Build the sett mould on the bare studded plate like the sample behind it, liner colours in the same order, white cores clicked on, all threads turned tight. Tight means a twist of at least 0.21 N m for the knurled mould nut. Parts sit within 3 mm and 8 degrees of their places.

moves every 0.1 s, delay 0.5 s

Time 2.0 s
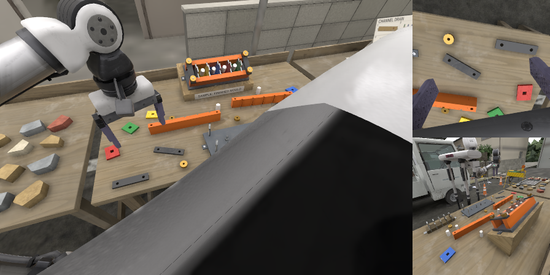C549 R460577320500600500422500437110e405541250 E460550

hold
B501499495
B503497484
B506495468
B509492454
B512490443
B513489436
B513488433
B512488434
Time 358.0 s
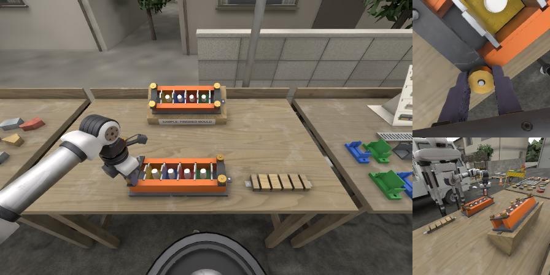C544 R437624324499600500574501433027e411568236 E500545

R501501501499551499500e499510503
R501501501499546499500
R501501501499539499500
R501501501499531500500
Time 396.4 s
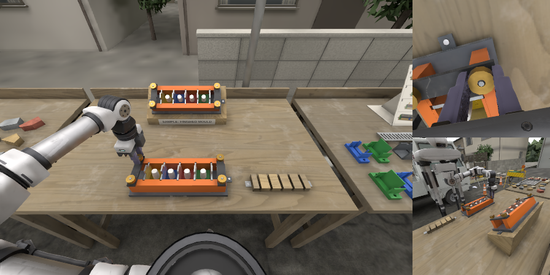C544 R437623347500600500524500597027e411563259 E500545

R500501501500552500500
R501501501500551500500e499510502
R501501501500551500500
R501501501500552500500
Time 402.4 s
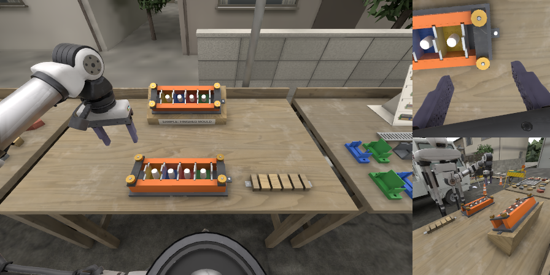C544 R437589336500600500401500487070e413554252 E500545

done
